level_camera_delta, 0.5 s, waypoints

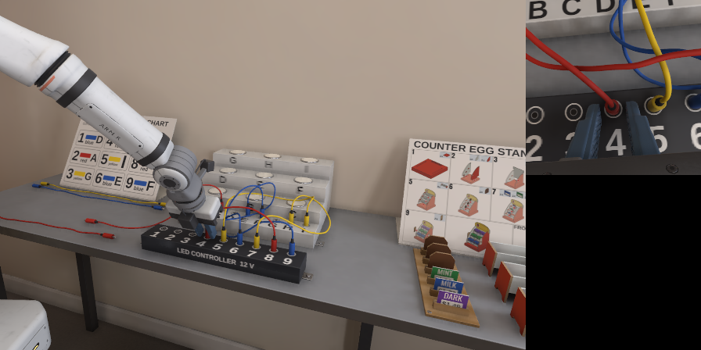R -124 367 735, 17 85 51, 95 0 -32, 24. Base. Camera 427, 1 29 96, 100 -3 0

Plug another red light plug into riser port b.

R494440481 B500500500
